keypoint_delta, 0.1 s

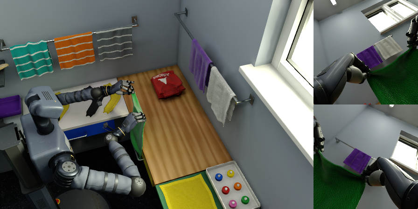R -93 1336 1178, 73 37 58, 29 -93 23, 0, tips 15 44 124, 22 53 126, 4 50 125, -12 47 121, -28 49 109. L -158 1336 1372, 93 37 -3, -37 93 1, 0, tips 15 -41 124, 22 -51 126, 5 -48 126, -12 -46 122, -28 -88 110. Base. Camera 2397, 0 73 69, 100 1 0

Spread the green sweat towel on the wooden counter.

R500500500500500500500500500t505539477i497473487m501488493r500500500l500501500 Lt505463478i496523488m500512493r500499500l500499500 B504500499
